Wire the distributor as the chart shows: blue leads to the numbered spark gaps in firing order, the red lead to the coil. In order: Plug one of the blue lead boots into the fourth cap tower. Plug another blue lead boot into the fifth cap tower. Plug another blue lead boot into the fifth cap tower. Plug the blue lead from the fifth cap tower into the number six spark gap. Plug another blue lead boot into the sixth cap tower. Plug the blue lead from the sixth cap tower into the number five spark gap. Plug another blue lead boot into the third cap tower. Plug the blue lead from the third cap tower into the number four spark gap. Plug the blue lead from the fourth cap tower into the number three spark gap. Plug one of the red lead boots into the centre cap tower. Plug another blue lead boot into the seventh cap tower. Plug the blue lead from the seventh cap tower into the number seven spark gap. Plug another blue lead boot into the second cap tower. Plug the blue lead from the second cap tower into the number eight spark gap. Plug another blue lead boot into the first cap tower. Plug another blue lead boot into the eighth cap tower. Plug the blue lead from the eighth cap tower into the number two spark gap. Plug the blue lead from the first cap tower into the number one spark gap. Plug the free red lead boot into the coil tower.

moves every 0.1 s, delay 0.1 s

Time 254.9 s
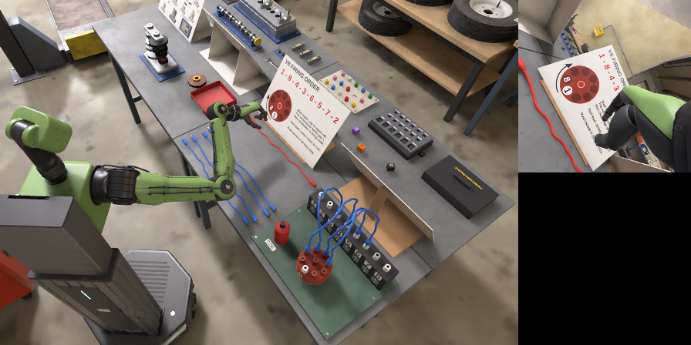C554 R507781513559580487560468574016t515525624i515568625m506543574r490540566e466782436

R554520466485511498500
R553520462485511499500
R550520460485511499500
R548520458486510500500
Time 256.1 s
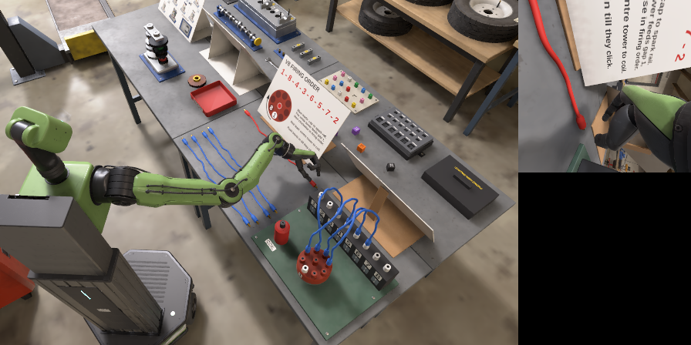C554 R557809467545559433583500556016t515525624i515568625m506543574r490540566e473774425

hold
hold
hold
R500500500
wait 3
R499505500
R499512500501500501500
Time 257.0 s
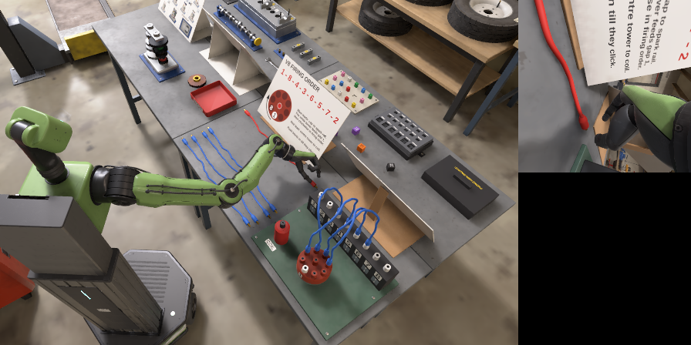C554 R557809467545559433583500556016t515525624i515568625m506543574r490540566e473774425

R499518500502500502500
R499519501502499501500
R499516501502499501500
R499513501502499501500
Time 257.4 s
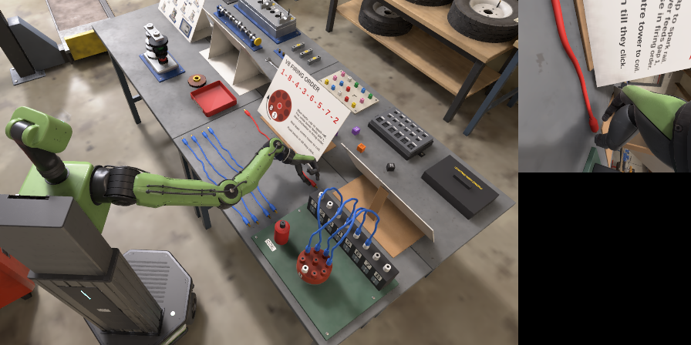C554 R556816467545562435582500557016t515525624i515568625m506543574r490540566e472777425

R499507501
hold
hold
Rt500501500
Rt501507499i501494499m500500499r500500499
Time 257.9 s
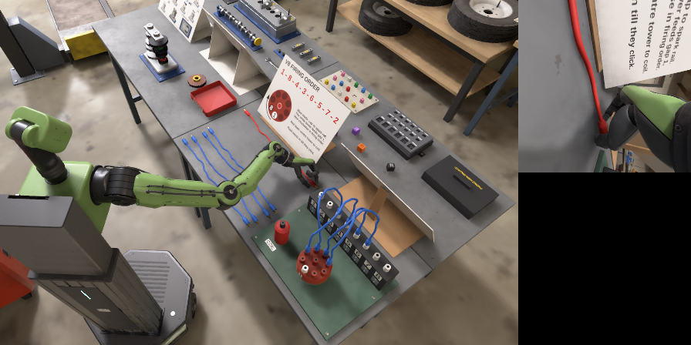C554 R556819467544563436582500557016t515525624i515568625m506543574r490540566e471778425

Rt500503500i499497500m500501500r500501500
Rt500504500i499497500r500501500
Rt500503501i500498501m500500501r500500501
Ri500496500
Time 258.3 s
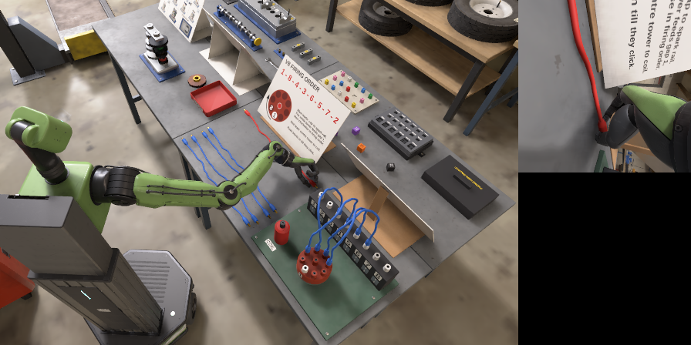C554 R556819467544563436582500557010t515529624i515565625m506544574r490541566e471778425

Rt500504500i501495500
Rt500506500i500494500
Rt500504500i500499500
Rt501516494i502485494m500500498r500500498
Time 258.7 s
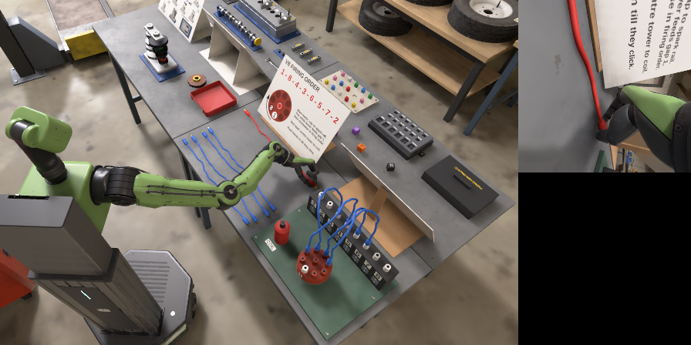C554 R556819467544563436582500557005t515533625i515561626m506543575r490540567e471778425

Rt504531486i506470485m500500497r500500497
Rt506540477i509461476m500500497r500500497
Ri508462477m500500497r500500497
Rt505540478i508461477m500500497r500500497
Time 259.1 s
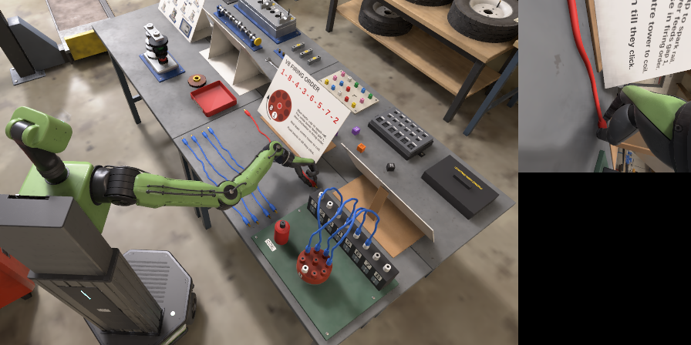C554 R556819467544563436582500557001t515535624i516560625m506544571r490540563e471778425

Rm500500497r500500497
R500500500t505539479m500500497r500500497
hold
R500497500i508461476m500500497r500501497
R499485501497500499500
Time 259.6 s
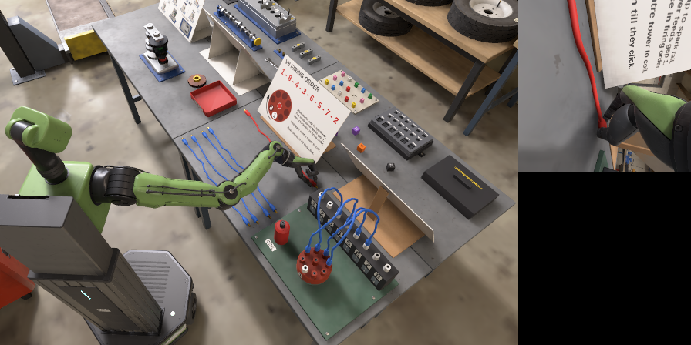C554 R556819467544563436582500557001t515536624i516560625m506544568r490540559e471778425

R499468503495499499500m500500497r500501498
R498453509493497500500
R497444515492495502500m500501497r500501499
R498438515493495502500
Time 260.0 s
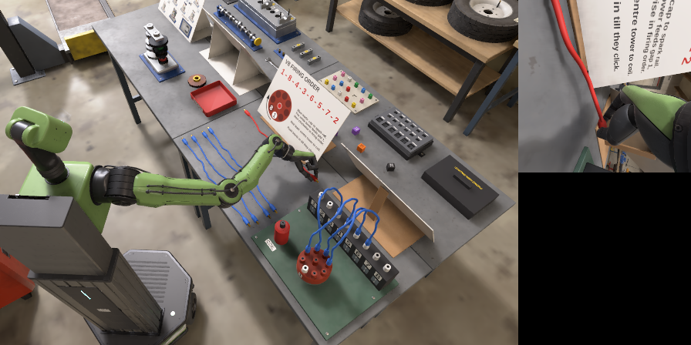C554 R556807469546559433581503559002t515536624i516560625m506544565r490542557e473774426

R500436511496496502500
R501434503498498503500
R502435495500499504500
R502436486502502504500
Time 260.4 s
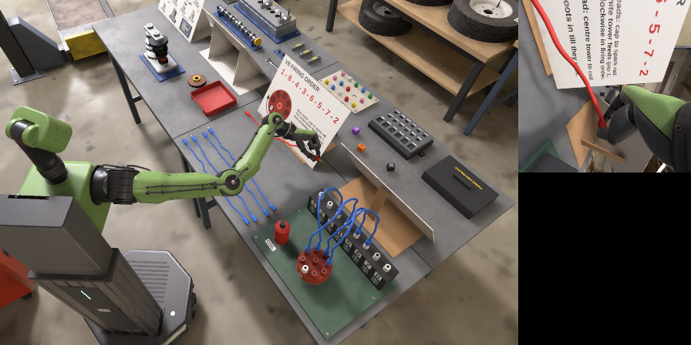C554 R556778473548557433577510563002t515536624i516560625m507545563r490542556e475763432

R502439477504504505500
R502443467507506507500
R501448459509508509500
R499453452511509509500
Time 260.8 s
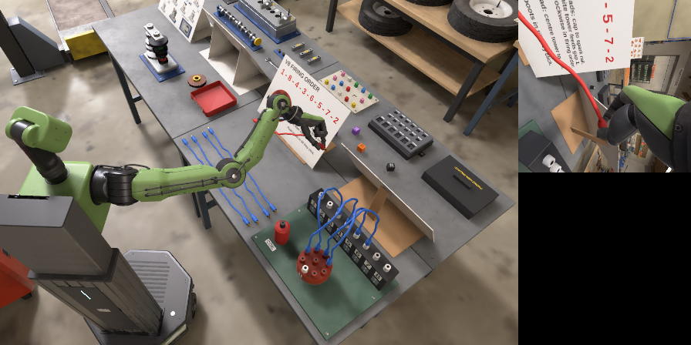C554 R556756465540564434579513560002t515536624i516560625m507545563r490542556e477754433

R498458448512510509500
R496463444513510508500
R495466441514509507500
R493471440515509505500
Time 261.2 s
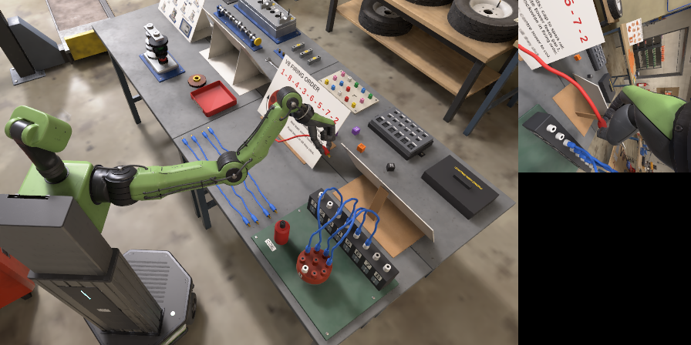C554 R555736441520580444586514550002t515536624i516560625m507545563r490542556e480739425

R491474438515509503500
R490477438515509501500
R490480437515509500500t507539479r500501499
R489486435515510500500
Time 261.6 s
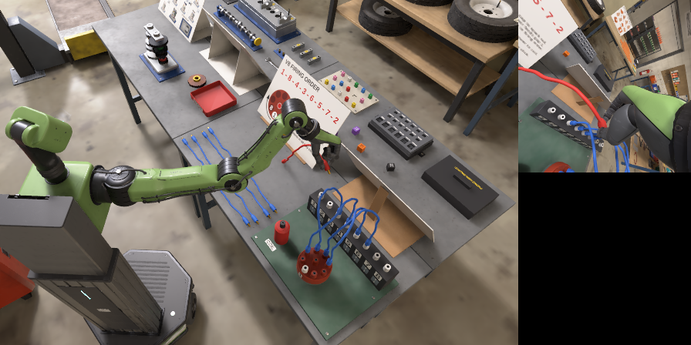C554 R552727419511591459590508543002t515536624i516560625m507545563r490542556e481735415

R489494434514510500500
R489502434514509500500
R490510435513509500500
R491519437513508501500
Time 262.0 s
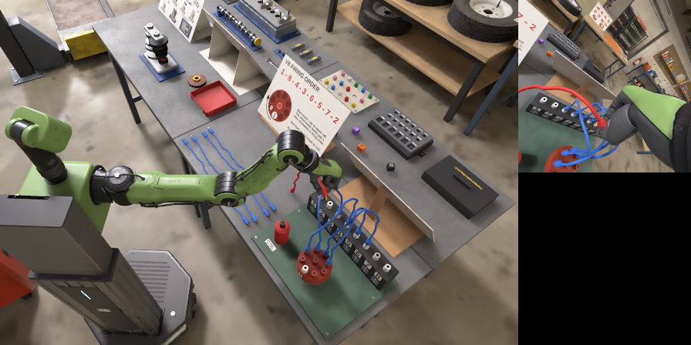C554 R547724393507597478595500531002t516535624i516560625m507545563r490543555e480735401

R491527441515507501500
R492539448518506502500
R493549458522505503500
R497556474526505504500
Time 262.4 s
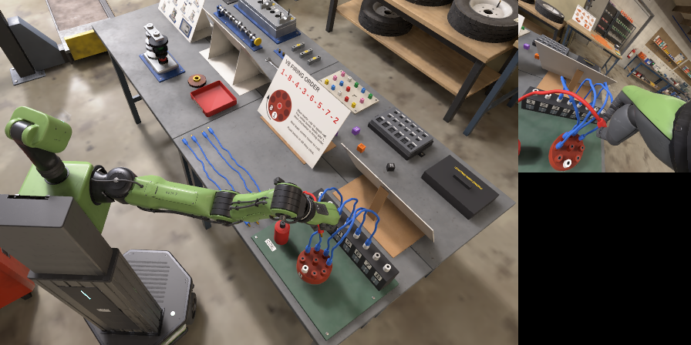C554 R543736369504600501598496520002t516535624i516560625m507545563r490543555e478740389

R501557488529507504500
R505553500530509504500
R508547507530511505500
R510540510528512504500
